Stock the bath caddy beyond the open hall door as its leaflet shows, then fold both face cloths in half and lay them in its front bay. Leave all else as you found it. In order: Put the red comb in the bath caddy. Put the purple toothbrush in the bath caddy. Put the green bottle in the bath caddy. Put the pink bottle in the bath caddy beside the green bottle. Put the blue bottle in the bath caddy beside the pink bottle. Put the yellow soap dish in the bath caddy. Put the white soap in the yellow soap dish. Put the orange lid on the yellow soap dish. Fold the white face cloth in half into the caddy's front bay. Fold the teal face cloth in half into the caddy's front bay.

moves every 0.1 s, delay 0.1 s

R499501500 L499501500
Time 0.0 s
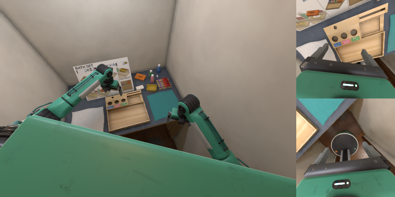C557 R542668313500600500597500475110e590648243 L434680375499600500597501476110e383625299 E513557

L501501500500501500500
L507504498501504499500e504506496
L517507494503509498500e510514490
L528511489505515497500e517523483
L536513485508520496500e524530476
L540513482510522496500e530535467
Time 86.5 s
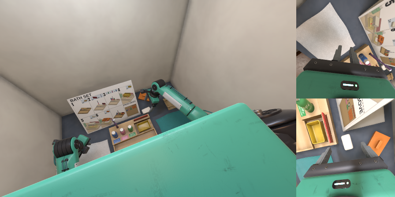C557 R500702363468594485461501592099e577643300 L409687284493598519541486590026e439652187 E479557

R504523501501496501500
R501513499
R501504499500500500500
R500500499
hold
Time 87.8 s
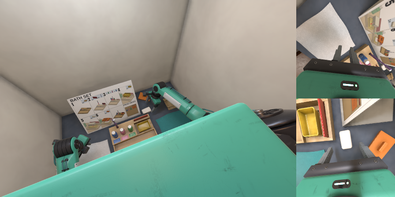C557 R501711364468593484456501590067e575643301 L409687284493598519541486590026e439652187 E479557

R499516500
R499515500
R500514499501500500500
R501513499
R501512499
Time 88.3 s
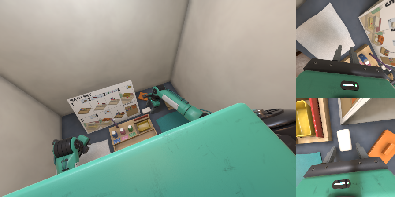C557 R500719364468593484456500590066e572644301 L409687284493598519541486590026e439652187 E479557

R500507499
hold
hold
hold
R500501499500500500460
R500501499500500500460
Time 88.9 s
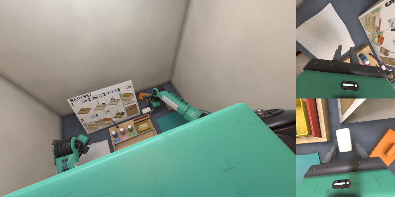C557 R500720364468594484456500590064e571644301 L409687284493598519541486590026e439652187 E479557

R500500499500500500460
R501500499500500500490
R501493499500500500490
R500481499500500500490
R500465499
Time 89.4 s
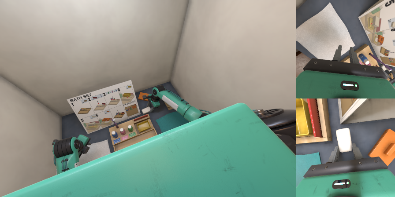C557 R500717364468594484456500590043e573644301 L409687284493598519541486590026e439652187 E479557

R500451498
R500447491501500498500
R498449481502501496500e513499495
R496461467503502492500e509503488
R494474455505503488500
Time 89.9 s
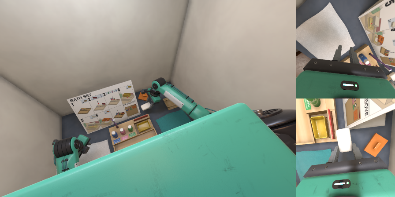C557 R499692357474596488458500591043e580643299 L409687284493598519541486590026e439652187 E479557

R494488446506503486500
R493497443506503486500
R494508448505503487500
R495519460504502490500
R497526474503501493500
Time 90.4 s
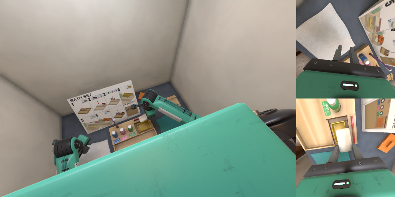C557 R496692332496600499462500593043e580647290 L409687284493598519541486590026e439652187 E479557

R498530486
R500523495
R500511498
hold
hold
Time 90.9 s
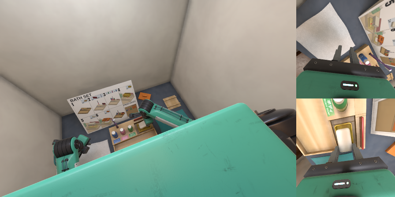C557 R495701328500600500463500593043e579648287 L409687284493598519541486590026e439652187 E479557

R500506500
R500512500
R500514500
R500513500e496503495
R500512499e496503495
R500512499
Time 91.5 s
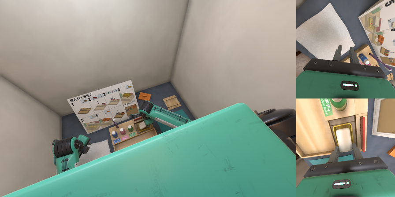C557 R495707328500600500462500593043e577649285 L409687284493598519541486590026e439652187 E479557

R500511500
R500511500
hold
hold
hold
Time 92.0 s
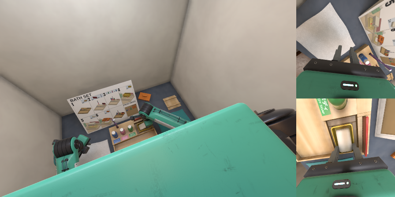C557 R495711329499600500462500593043e577649284 L409687284493598519541486590026e439652187 E479557

R501501499
R501501499500501500514
R500501499500501500513
hold
hold
R500498500
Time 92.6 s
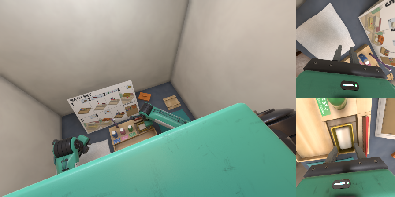C557 R495711328500600500463500593056e577649284 L409687284493598519541486590026e439652187 E479557

R500486503
R500475509500502501500
R499476524500507502500
R498483540500511503500
R497491555500515504500
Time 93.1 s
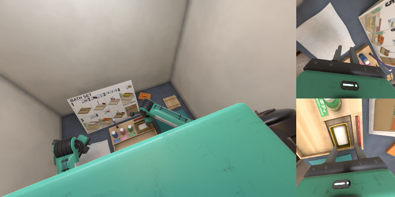C557 R495703336497600500469499595056e575648289 L409687284493598519541485590026e439652187 E479557

R496497563499517506500
R496500566499518506500
R496499568500519506500
R495499567501519506500
R496499566501518506500
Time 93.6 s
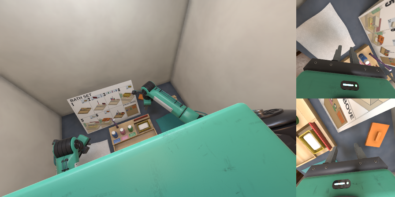C557 R493701369488599501500499600056e563644303 L409687284493598519541486590026e439652187 E479557

R496500562500517506500
R498503552500514505500
R498511535501509503500
R500517518501505501500
R500514506
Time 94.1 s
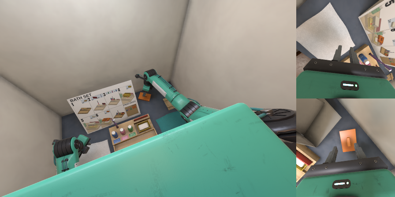C557 R492704395480598504524501597056e552637315 L409687284493598519541486590026e439652187 E479557

R500506501501501500500
hold
R501500499
R501500499
hold
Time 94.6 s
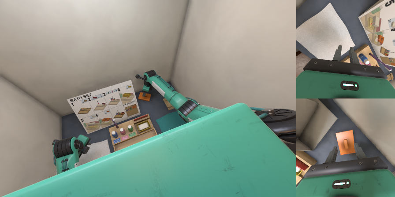C557 R492706396480598505526500597056e551637316 L409687284493598519541486590026e439652187 E479557

R500505499500500500482
R500513500
R499519500500499500500
R499521500
R500519499
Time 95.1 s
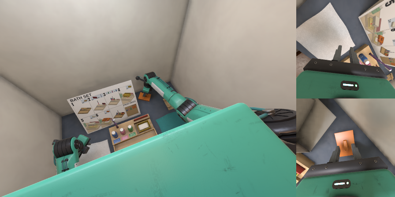C557 R492713396480598505525500597038e549636316 L409687284493598519541486590026e439652187 E479557

R500517499
R501513499
hold
hold
R500500499
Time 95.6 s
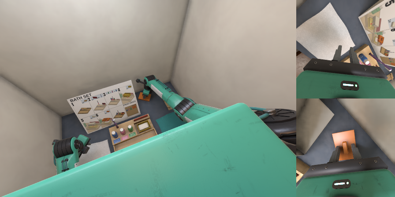C557 R492718396480598505525500597038e546636317 L409687284493598519541486590026e439652187 E479557

hold
R500500499501500500462
hold
hold
hold
R500501500
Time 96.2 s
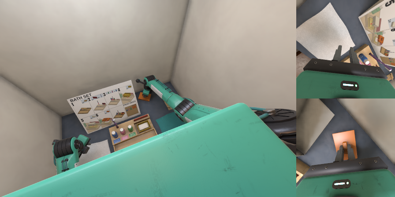C557 R492718396480598505525500597013e547636317 L409687284493598519541486590026e439652187 E479557

hold
R500492499
R501478498
R504463492500498500500
R509454481500495501500
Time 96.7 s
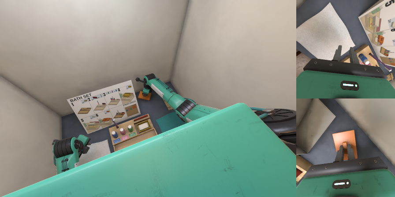C557 R492710395480598506524499597013e551637315 L409687284493598519541486590026e439652187 E479557

R514457467500491501500
R520471451499488500500e540515470
R521486441499485500500
R519495434499483500500
R512500432499482500500
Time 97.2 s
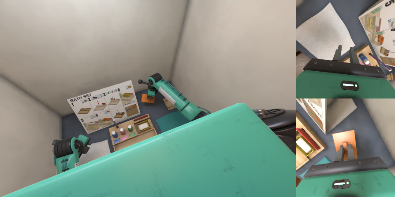C557 R501696371479598502503499600013e572645299 L409687284493598519541486590026e439652187 E479557

R502502431499482500500
R491502433499483500500
R482501433499483500500
R478503438499484500500e501507477
R479507446499486501500e497507480
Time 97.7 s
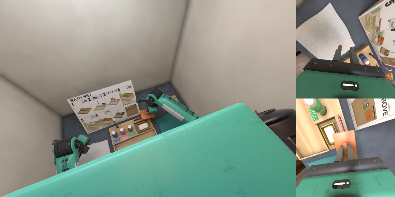C557 R495696337480598495472500596013e581648285 L409687284493598519541486590026e439652187 E479557

R484514462500490501500
R491522478500494500500
R496522490
R499513497
hold
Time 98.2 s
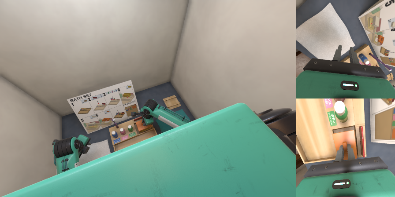C557 R490704326480598492463500593013e579650281 L409687284493598519541486590026e439652187 E479557

hold
R501500499
R501502499
R500504499
R500506499
R500506499
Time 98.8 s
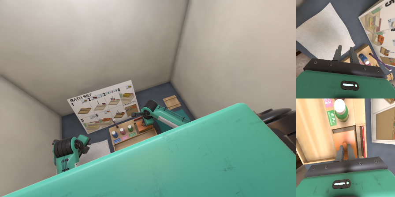C557 R490706326480598492463500593013e579650281 L409687284493598519541486590026e439652187 E479557

R501507499
R501506499
R500506499
R500507499
R500507500
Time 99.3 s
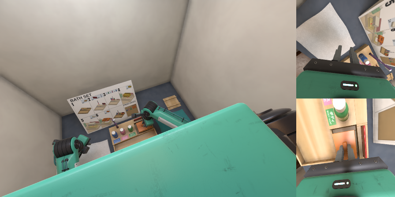C557 R491709326480598492463500593013e579650280 L409687284493598519541486590026e439652187 E479557

R500506500
R500506499
R500504499
R500500499
hold
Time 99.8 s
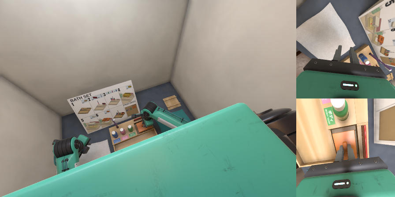C557 R491710327481598492463500593013e579650280 L409687284493598519541485590026e439652187 E479557

hold
hold
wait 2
R500501499500500500517
hold
hold
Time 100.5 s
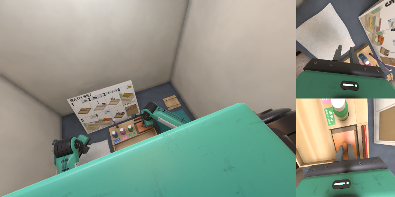C557 R491710326480598492463500593030e579650280 L409687284493598519541486590026e439652187 E479557

hold
R501493500
R501479500
R500469500
R500469499
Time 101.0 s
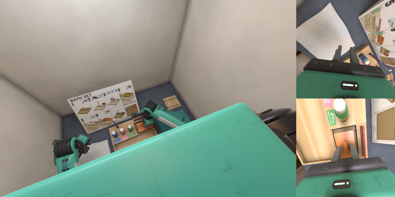C557 R491703326480598492463500593030e580649281 L409687284493598519541486590026e439652187 E479557

R500477499
R500489499
hold
hold
hold
hold
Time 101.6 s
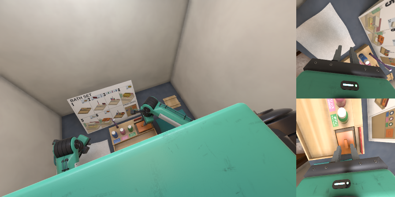C557 R491696326480598492463500593030e580649283 L409687284493598519541486590026e439652187 E479557

B499500501
B495500508
B487500521
R501500498 B476499536
B467499549
B460498561
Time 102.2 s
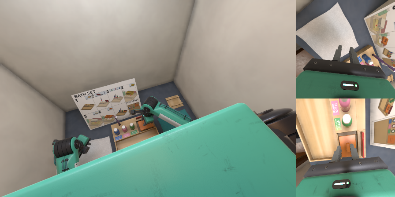C558 R491697326480598492463500593030e581649281 L409687283493598519541486590026e441652183 E479557

B455498569
B451497574
B452497574
B453497573
B456498568
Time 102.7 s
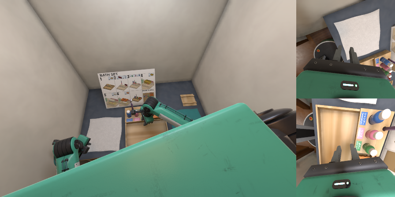C557 R491696327480598492463500593030e580649283 L409687284493598519541485590026e441652184 E479557

B461498560
B469499548
B478500533
B488500517
hold
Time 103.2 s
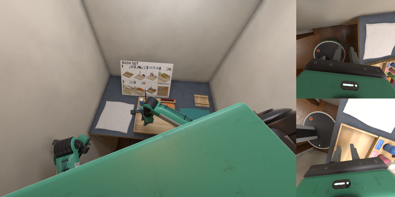C557 R491696327481598493463500593030e581649285 L409687285493598520541485590026e440652189 E479557

hold
hold
hold
R499501501500501500518 L501500500500500500522
R490502508500505499500
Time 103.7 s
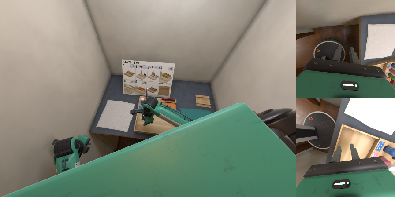C557 R491696327480598492463500593032e581649283 L409687284493598519541485590026e439652188 E479557

R479503517500510499500 L501501502
R466504525500516498500
R458505530500521497500
R453505533501523497500
R453505533501523497500
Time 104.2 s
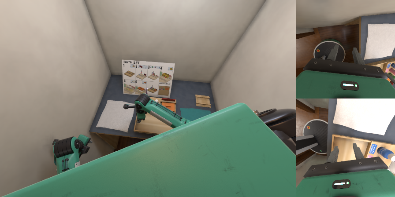C557 R476698338483598497488501599048e559651289 L409687284493598519541485590048e439652188 E479557

R458506530501521497500
R466508525501517498500
R479514517501511499500
R490518509500506500500
R497514504
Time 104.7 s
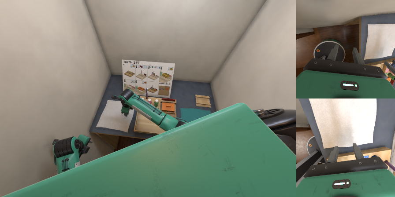C557 R458703350487599502517500598048e540648293 L409687284493598519541485590048e440652188 E479557

hold
R501501501501500500500
hold
hold
hold
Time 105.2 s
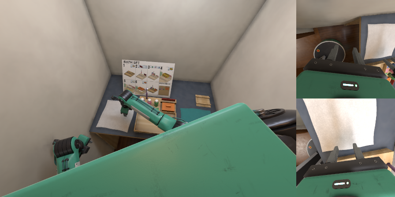C557 R458705350486599503519499598048e540648293 L409687284493598519541485590048e440652188 E479557

hold
R501502501
R502502502 L501501502
hold
hold
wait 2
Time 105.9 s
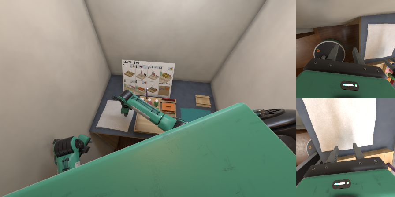C557 R458705351486599503519499598048e540648293 L409687285493598519541485590048e440652188 E479557

L501501503500502500500
L502504507500506501500e498501505
L504506512499510501500e498502509
L506509516498514502500e497503514
L507510521498518502500e494504517
L508512525498522503500e493505521
